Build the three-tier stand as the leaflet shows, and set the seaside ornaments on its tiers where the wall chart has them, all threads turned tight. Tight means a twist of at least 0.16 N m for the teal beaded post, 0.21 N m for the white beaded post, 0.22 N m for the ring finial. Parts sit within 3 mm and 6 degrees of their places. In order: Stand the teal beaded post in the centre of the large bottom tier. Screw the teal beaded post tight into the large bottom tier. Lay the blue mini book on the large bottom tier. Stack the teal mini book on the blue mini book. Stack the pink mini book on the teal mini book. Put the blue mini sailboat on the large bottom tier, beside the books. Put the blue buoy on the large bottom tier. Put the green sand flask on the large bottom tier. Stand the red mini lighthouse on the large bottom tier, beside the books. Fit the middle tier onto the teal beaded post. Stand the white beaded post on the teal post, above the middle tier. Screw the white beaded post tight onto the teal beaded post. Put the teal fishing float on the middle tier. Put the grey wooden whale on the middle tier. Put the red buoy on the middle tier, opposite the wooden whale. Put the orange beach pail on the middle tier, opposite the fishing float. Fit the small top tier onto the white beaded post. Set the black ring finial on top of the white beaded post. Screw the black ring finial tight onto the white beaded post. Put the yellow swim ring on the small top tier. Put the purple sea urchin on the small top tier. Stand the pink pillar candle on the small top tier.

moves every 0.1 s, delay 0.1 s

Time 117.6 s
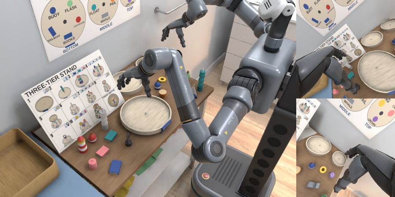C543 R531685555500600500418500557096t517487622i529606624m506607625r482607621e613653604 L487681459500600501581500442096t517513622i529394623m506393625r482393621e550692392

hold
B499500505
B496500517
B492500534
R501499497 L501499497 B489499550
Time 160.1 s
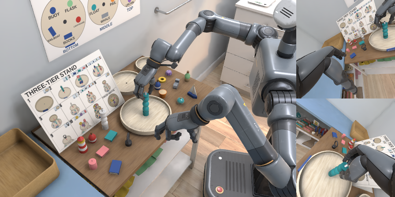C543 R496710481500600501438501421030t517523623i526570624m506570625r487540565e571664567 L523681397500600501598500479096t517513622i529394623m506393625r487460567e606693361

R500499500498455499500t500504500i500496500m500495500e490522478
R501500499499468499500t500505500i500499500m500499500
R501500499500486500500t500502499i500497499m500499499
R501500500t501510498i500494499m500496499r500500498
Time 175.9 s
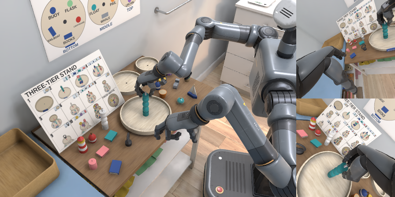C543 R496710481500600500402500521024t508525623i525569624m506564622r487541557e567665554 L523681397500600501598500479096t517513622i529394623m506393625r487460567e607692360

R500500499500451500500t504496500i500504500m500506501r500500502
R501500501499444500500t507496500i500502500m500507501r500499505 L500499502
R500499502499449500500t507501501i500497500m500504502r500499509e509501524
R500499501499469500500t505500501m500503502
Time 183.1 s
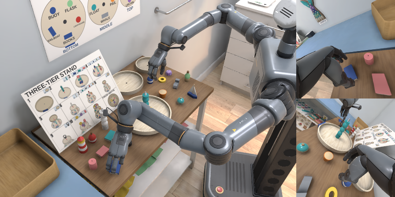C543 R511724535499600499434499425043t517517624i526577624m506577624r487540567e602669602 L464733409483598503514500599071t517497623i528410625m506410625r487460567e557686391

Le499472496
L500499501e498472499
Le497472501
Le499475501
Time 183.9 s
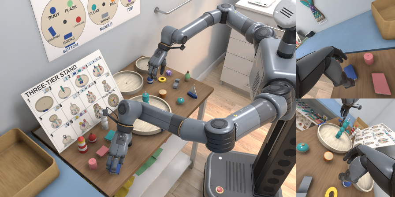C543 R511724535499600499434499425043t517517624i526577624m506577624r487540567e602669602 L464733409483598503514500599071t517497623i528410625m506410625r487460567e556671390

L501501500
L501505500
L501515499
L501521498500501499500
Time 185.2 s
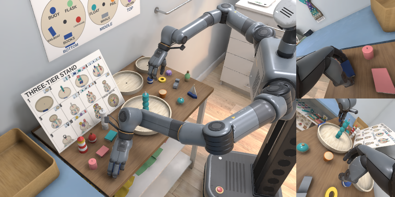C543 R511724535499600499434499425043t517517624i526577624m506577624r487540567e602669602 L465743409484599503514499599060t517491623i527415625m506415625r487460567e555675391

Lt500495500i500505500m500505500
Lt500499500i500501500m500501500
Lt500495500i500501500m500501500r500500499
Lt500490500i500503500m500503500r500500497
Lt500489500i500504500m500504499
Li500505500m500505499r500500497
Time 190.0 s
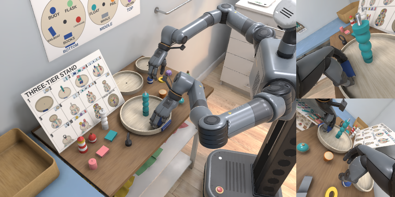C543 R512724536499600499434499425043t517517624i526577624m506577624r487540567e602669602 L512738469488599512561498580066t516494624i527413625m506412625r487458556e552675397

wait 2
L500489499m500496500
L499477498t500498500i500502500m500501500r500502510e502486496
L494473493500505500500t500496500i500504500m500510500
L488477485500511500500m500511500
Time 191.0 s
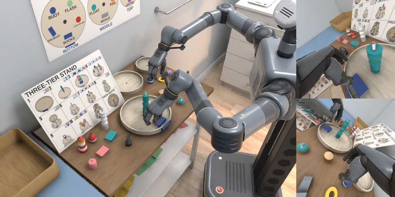C543 R511724535499600499434499425043t517517624i526577624m506577624r487540567e602669602 L500724455493599515584498554052t517488624i527419625m506420625r487460566e565664380

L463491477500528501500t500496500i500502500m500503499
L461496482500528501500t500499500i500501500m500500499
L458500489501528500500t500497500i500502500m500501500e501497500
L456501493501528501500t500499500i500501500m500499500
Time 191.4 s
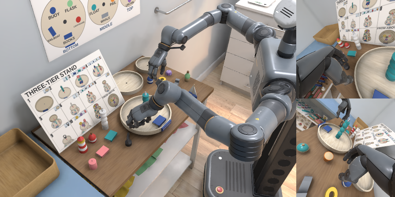C543 R511724535499600499434499425043t517517624i526577624m506577624r487540567e602669602 L486721448499599517598498519049t517487624i527421625m506421624r487460566e570661376

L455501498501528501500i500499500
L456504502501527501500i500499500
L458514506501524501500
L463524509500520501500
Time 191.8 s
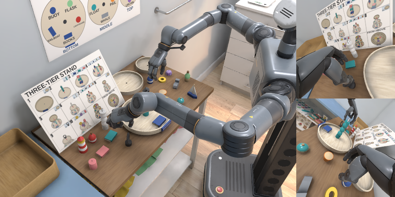C543 R511724535499600499434499425043t517517624i526577624m506577624r487540567e602669602 L464724448506598518597499475049t517486624i527420625m506421624r487460566e561665384

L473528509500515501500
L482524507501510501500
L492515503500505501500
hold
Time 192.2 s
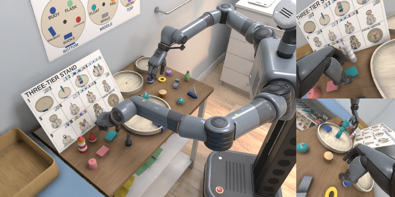C543 R511724536499600499434499425043t517517624i526577624m506577624r487540567e603669602 L456733450508598517591500459049t517486624i527420625m506421624r487460566e554672393

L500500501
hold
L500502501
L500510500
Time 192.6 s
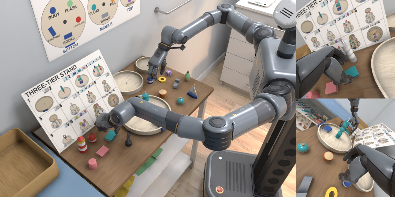C543 R511724535499600499434499425043t517517624i526577624m506577624r487540567e602669602 L456733450507598516591500459049t517486624i527420625m506421624r487460566e554672393

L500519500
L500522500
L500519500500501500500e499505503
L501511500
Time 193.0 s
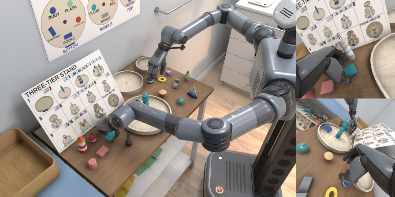C543 R511724535499600499434499425043t517517624i526577624m506577624r487540567e602669602 L456741450507598516591500459049t517486624i527420625m506421624r487460566e553675394

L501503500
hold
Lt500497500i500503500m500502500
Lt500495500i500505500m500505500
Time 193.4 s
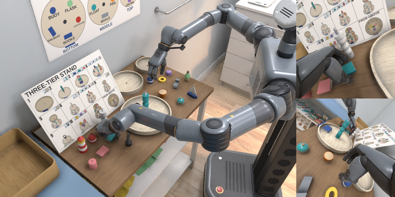C543 R511724535499600499434499425043t517517624i526577624m506577624r487540567e602669602 L456743450507598516591500458049t517486624i527420625m506421624r487460566e553675394

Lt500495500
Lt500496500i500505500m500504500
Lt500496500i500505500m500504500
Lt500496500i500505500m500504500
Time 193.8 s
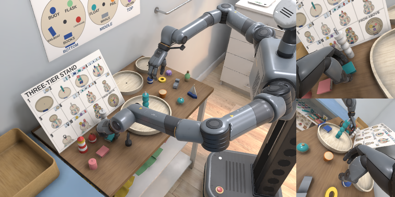C543 R511724535499600499434499425043t517517624i526577624m506577624r487540567e602669602 L456743450507598516591500458037t517480624i526427625m506427624r487460566e553675394

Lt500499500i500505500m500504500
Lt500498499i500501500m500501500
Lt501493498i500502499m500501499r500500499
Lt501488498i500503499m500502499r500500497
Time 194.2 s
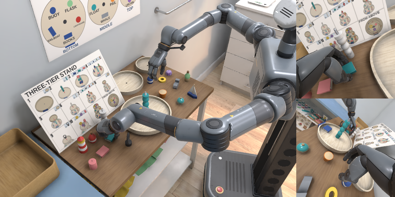C543 R511724535499600499434499425043t517517624i526577624m506577624r487540567e602669602 L456743450507598516591500458035t517479623i526429625m506428624r487460566e553675394

Li500505499m500504499
Lr500500497
Li500506499m500505499r500500497
Lr500500497
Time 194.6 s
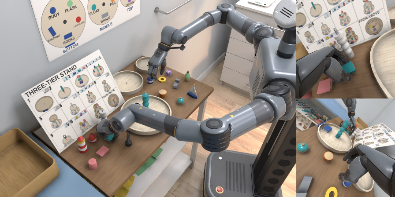C543 R511724535499600499434499425043t517517624i526577624m506577624r487540567e602669602 L456743450507598516591500458033t517478623i526428625m506428624r487460562e553675394

Lr500500497
L501497500
L503484499r500499497
L507470497
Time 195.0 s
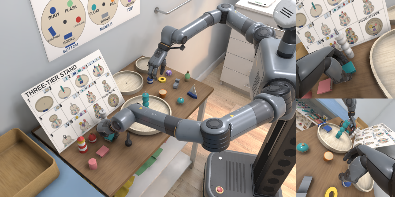C543 R511724535500600499434499425043t517517624i526577624m506577624r487540567e602669602 L456740450507598516591500458033t517478623i526429625m506428624r487460559e554674393

L514461494500501500500
L522459492500503500500r500499499
L531466490500504499500
L538477490500504499500e527481473
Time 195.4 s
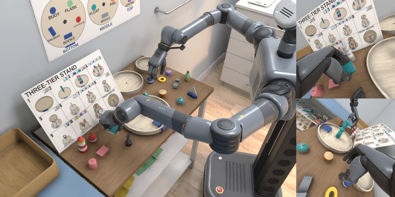C543 R511724535499600499434499425043t517517624i526577624m506577624r487540567e602669602 L465724447508598516589500455033t517478623i526429625m506428624r487458557e561666384

L544487494500505499500e528482475
L548494498500505499500
L550499503500506499500
L549501507500506499500
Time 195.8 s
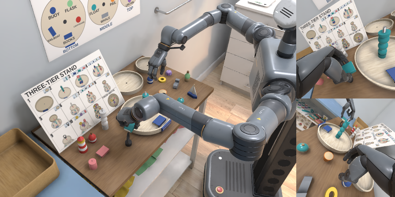C543 R511724535500600499434499425043t517517624i526577624m506577624r487540567e602669602 L486720446509598515586500449033t517478623i526429625m506428624r487458557e574660373

L547503514500506499500
L544504522500506499500
L541505528500505499500
L537505531501505499500
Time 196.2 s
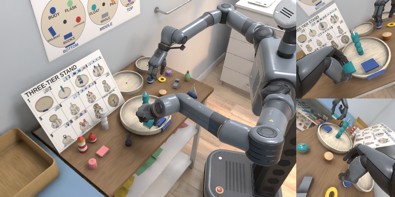C543 R511724535499600499434499425043t517517624i526577624m506577624r487540567e602669602 L505722455510598514582500442033t517478623i526429625m506428624r487458557e581657370

L530507533501505500500
L521511532500504500500
L506516524e483509508
L494517514500501499500
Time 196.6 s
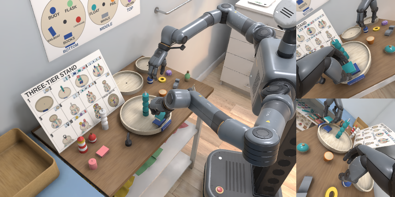C543 R511724536499600499434499425043t517517624i526577624m506577624r487540567e602669602 L513727468511598514578500438033t517478623i526429625m506428624r487458557e577661372

L493511506
L497504502
L500500500
hold
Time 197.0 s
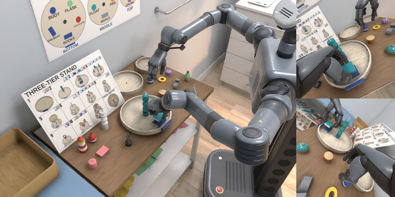C543 R511724535499600499434499425043t517517624i526577624m506577624r487540567e602669602 L512729469512598514578499437033t517478623i526429625m506428624r487458557e574662373

L500501500
L499507499500499501500
L500513499
L501512500501499500500
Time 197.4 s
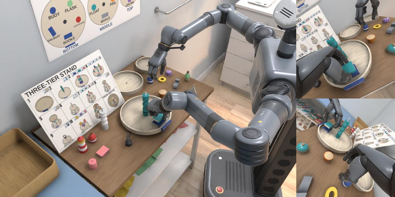C543 R511724535499600499434499425043t517517624i526577624m506577624r487540567e602669602 L512733469511598514579500438033t517478623i526429625m506428624r487458557e574664373

L500509500t501493499i500504499m500503499r500499500
Lt500498500i500501500m500501500
L500501500t500501500i500499500m500499500r500501500
Lt500501500i500498500m500498500r500501500
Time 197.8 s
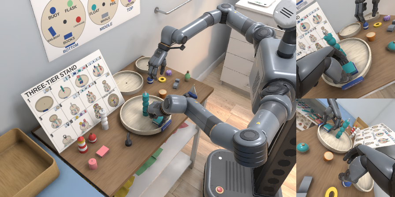C543 R511724535499600499434499425043t517517624i526577624m506577624r487540567e602669602 L512735469511598515579500439037t517480624i526427625m506427624r487458557e573665373

Lt500501500i500498500m500498500
Lt500502500i500497500m500497500
Lt500504500i500496500m500496500
Lm500497500r500501503
Lr500501505
Lr500501505
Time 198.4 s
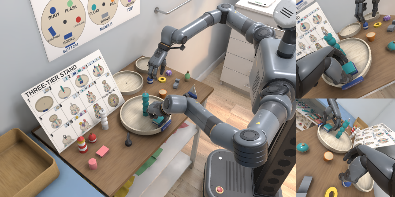C543 R511724535499600499434499425043t517517624i526577624m506577624r487540567e602669602 L512735469511598515579500439044t516483624i526423625m506423624r487459558e573665373

Lr500501506
Lr500500505
hold
hold
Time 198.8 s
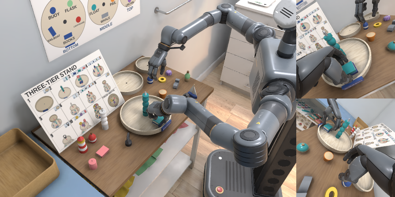C543 R511724535499600499434499425043t517517624i526577624m506577624r487540567e602669602 L512735469511598515579500439045t516484624i526423625m506423624r487460565e573665373

L500487500r500500501
L499474499i500499500m500499500
L494466496499500501500
L488465492
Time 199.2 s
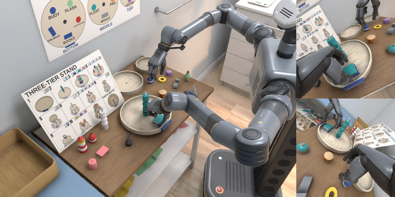C543 R511724535499600499434499425043t517517624i526577624m506577624r487540567e602669602 L511728469511598515579500439045t516484624i526422625m506422624r487460567e575661373

L477467486498499501500
L468474480497499501500
L461488476497499502500
L458501473498499502500
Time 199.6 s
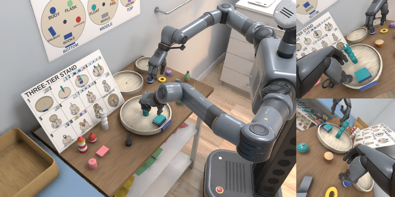C543 R511724535499600499434499425043t517517624i526577624m506577624r487540567e602669602 L500715461509599512580500440046t516484624i526422625m506422624r487460567e574658374

L457508472498499502500e488504508
L456509472497499502500e486504510
L456509472497498503500
L457510472497498503500
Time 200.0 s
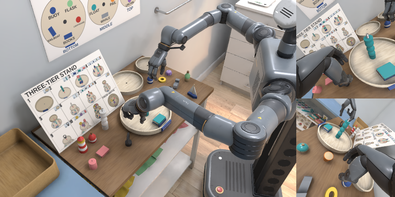C543 R511724535499600499434499425043t517517624i526577624m506577624r487540567e602669602 L481718449506599508581500441046t516484624i526422625m506422624r487460567e568661378

L458513472497499502500
L459517473497499502500
L460522475497498503500
L462524476497498503500
